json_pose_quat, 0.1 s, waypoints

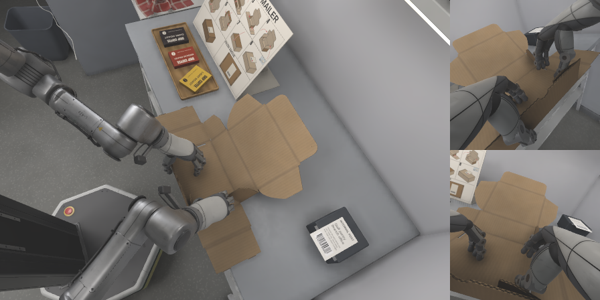R 472 -150 842, 9 30 -95, 99 -14 5, 47, tips 14 21 133, 25 83 136, 6 83 135, -11 84 131. L 436 -26 822, -12 -20 -97, -94 33 4, 66, tips 12 -12 134, 25 -92 136, 7 -95 134, -11 -96 130. Base. Camera 362 -311 1622, 26 34 -90, 90 -42 10
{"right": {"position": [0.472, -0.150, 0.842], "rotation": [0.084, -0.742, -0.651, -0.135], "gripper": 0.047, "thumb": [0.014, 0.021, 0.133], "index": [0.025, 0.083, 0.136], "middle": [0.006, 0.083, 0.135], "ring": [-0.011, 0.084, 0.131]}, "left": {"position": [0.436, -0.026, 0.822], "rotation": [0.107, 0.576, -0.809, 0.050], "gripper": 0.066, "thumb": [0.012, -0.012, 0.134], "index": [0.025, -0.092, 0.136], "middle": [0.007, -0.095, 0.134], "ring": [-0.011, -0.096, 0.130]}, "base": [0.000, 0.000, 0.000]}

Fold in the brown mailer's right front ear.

{"right": {"position": [0.459, -0.138, 0.839], "rotation": [0.096, -0.741, -0.650, -0.141], "gripper": 0.048, "thumb": [0.014, 0.020, 0.134]}, "left": {"position": [0.431, -0.026, 0.810], "rotation": [0.126, 0.576, -0.807, 0.036], "gripper": 0.049, "thumb": [0.012, -0.015, 0.134], "index": [0.025, -0.090, 0.136], "middle": [0.006, -0.089, 0.135], "ring": [-0.011, -0.088, 0.131]}, "base": [0.000, -0.001, 0.000]}
